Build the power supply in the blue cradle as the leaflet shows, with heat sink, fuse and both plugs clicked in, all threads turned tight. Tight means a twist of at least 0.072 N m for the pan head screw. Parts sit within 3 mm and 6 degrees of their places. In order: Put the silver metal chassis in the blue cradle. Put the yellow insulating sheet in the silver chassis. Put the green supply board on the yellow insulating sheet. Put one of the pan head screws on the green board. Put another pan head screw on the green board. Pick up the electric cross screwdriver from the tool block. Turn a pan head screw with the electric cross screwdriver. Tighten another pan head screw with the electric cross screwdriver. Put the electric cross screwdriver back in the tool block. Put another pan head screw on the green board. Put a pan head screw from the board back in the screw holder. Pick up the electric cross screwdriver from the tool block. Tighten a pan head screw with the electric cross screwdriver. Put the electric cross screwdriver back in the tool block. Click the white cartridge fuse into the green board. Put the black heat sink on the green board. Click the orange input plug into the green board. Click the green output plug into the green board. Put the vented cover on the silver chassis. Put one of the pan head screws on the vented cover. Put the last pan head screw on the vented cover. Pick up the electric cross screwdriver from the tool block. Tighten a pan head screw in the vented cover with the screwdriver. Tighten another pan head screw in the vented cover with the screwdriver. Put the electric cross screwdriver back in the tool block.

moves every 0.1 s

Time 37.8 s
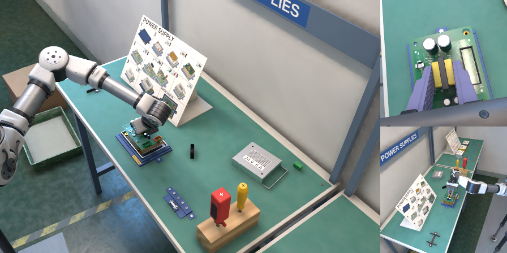C544 R455757508465578552582499557025e394683505

R500505500
R500505500
R500505499
R500506499
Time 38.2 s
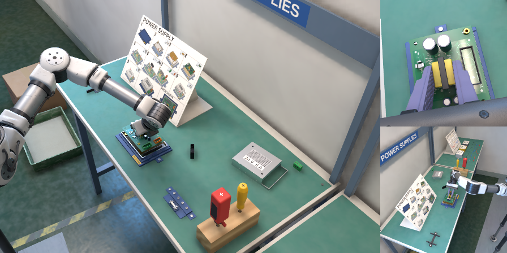C544 R455760508465578552582499557025e395685505

R500506499
R500506500
R500505500
R500505500
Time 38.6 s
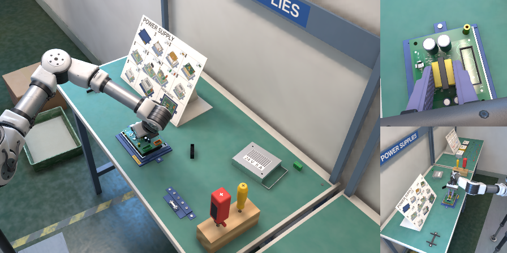C544 R455762508465578552582499557025e395686505

R500505500
R500505500
R500505500
R500505500
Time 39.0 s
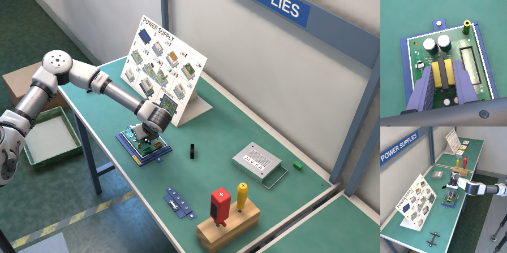C544 R456765508465578552582499557025e396687505

R500505500
R500505500
hold
hold
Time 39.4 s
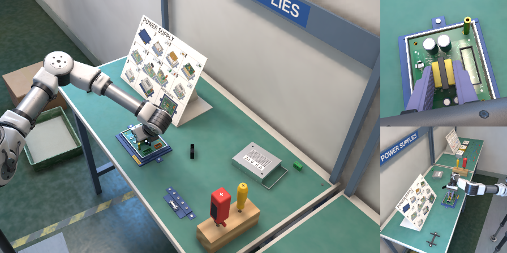C544 R455766508465578552582499557025e396689506

R500500499
hold
R500501500500500500511
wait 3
R500500500
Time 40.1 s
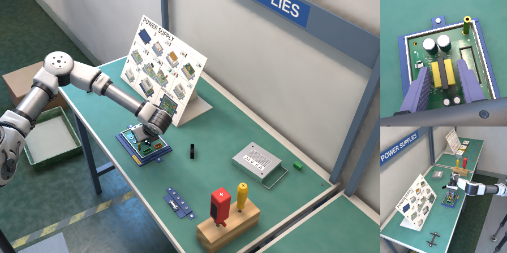C544 R456767508464578552582499557036e396689506

hold
R501498499
R504491494
R508481488
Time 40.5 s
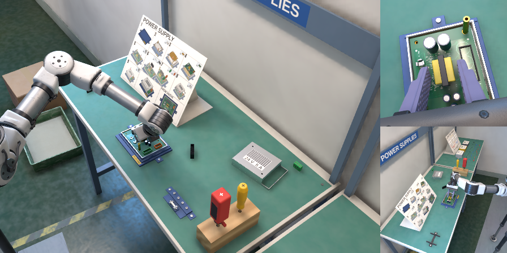C544 R457764507465578552582499557036e397688505

R512474482500501500500
R514472479499502499500
R517477470495505497500
R521484462491507495500
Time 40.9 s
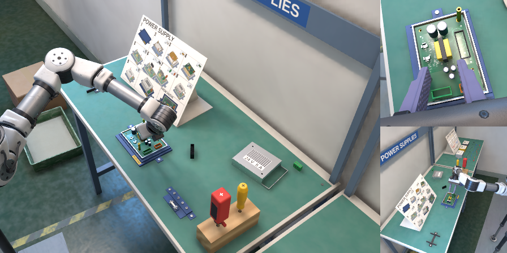C544 R463754496470581550585499553036e400683502

R523494456488510493500
R523501455487511493500
R522504456486512493500
R521504457485512494481e507515501
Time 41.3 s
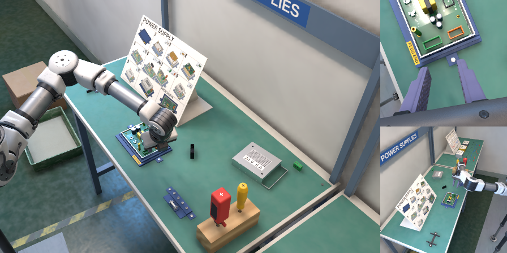C544 R472754478485592537592499539036e403685501

R520504459485512495500
R519503459485512495500
R520503458484512495500
R520503456484512496500
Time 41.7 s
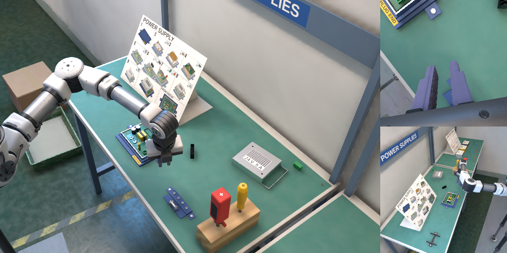C544 R480755461496598518597500523017e407691501

R521507454485512497500
R521512454486512497500
R515521467489509498500
R508525482494504499500
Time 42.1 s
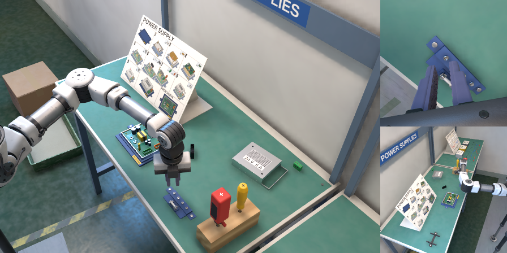C544 R488761445500600501600499509017e414699498

R503518494498501500500
hold
hold
hold
R499510502
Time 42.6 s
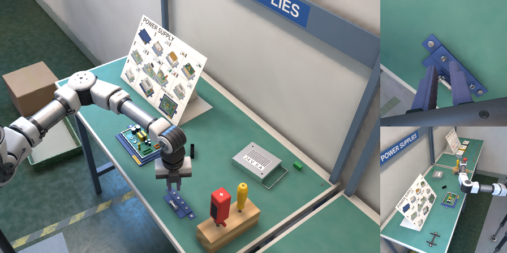C544 R488764444500600500600500508017e415702498

R499518504
R499520503499500500500
R500514502
R500508500
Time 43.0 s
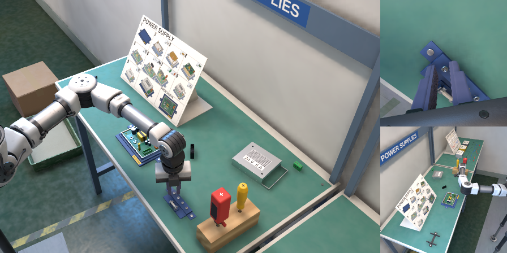C544 R488771445500600500600500508017e415706499

R500503500
hold
R500500500500500500483
hold
R500500500
hold
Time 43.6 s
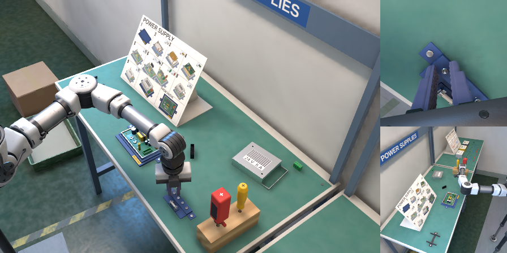C544 R488772445501600500600500508017e415706499

hold
hold
R500499500
R500494500
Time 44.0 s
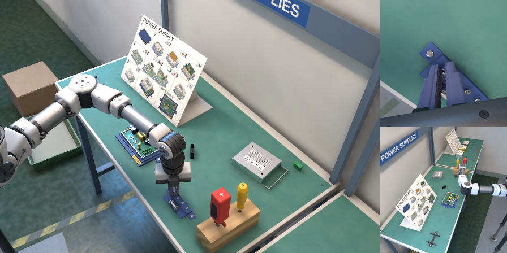C544 R488772445500600500600500508008e415706499

R500489500e500499500
R500487500
R500488500
R500492500
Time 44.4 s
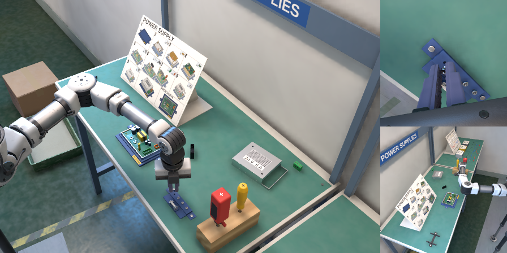C544 R488767445501600500600499508008e414705499

hold
hold
hold
R497488504500501500500
R493475508500503500500
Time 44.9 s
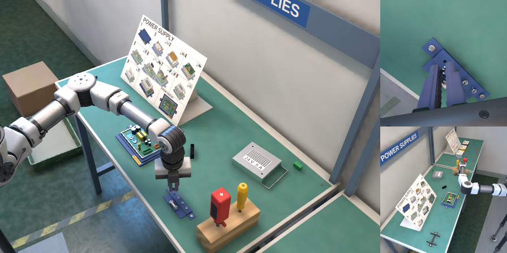C544 R487765445500600500600500508008e414704499

R483468518500508500500
R474470527500512500500
R468475534500515500500
R465481536500517501500
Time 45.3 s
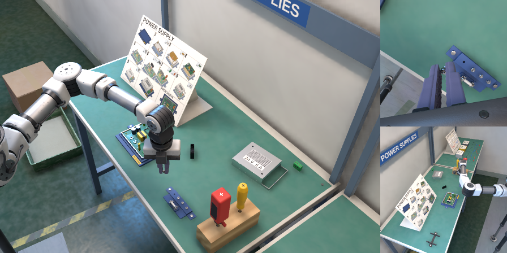C544 R478753456501600500600499493008e401698505

R465486537500518501500
R467490538500518501500
R469493538500519500500e458506512
R471497538500519500500
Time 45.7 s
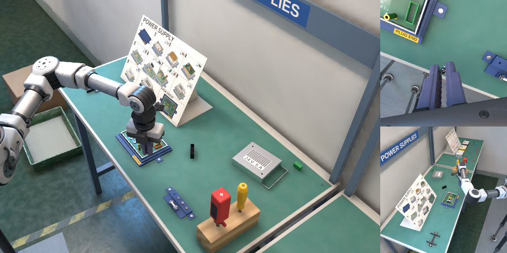C544 R464748471501600500594499467008e383698511

R473500538500519500500
R474502539500519501500
R475505541500519501500
R475508544500519500500
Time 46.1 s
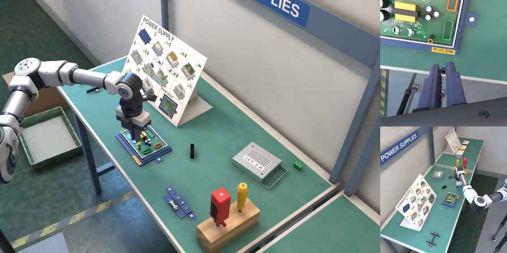C544 R453749487500600500582500443008e367701514

R476512546501518500500
R477515546501517500500
R480521543500516500500
R483526539500515500500
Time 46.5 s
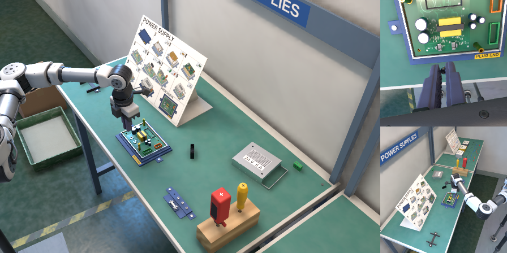C544 R444755506500600500565500424008e354706514

R488529528501510500500e484518499
R493527515501506500500
R497517505
hold
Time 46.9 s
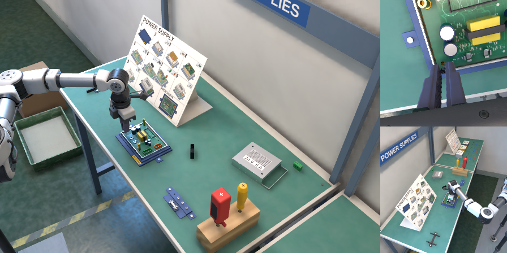C544 R440765514500600500557500418008e349712513

R500500500
hold
hold
R501502501
R501504501
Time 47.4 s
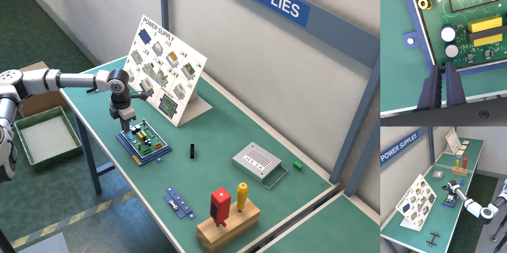C544 R440766514500600500557500418008e350712513

R501505501
R501505501
R500504500
R500505500
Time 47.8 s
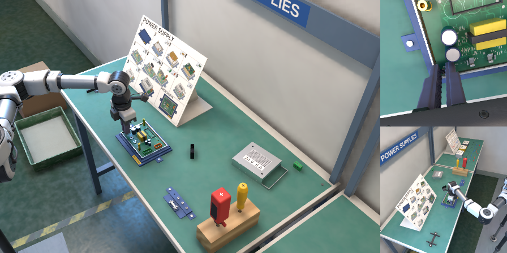C544 R441768514500600500557500418008e350713513

R500505500
R500505500
R500500500
hold
